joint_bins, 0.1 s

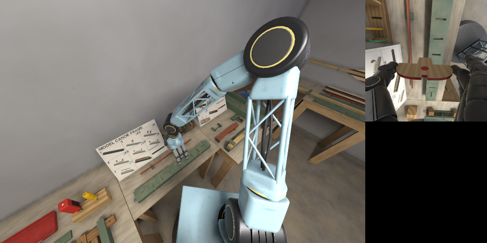R joints 0 34 49 131 -47 34 -141, 420 323 205, 0 2 -100, -70 -72 -2, 124, tips 0 -78 176, 30 95 176, 0 70 179, -30 95 176. Torso joints 652. Base. Camera 18 214 952, 66 9 -74, 13 -99 0

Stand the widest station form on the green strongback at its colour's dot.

121 129 121 134 120 120 138 183 128 128 128 128 128 128 128 128 128 128 128 128 128 128 128 128
